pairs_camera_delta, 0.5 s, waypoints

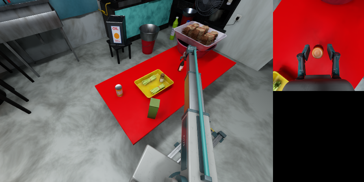R 510 -335 1200, 15 9 98, 96 23 -17, 55. Base. Camera 926, 0 -59 -81

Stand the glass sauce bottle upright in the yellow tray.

position x=+0 y=+1 z=+2 rotation rx=+0.1 ry=+0.0 rz=+0.0 grip=-38 | base forward=+0 left=+0 turn_left=+0.0
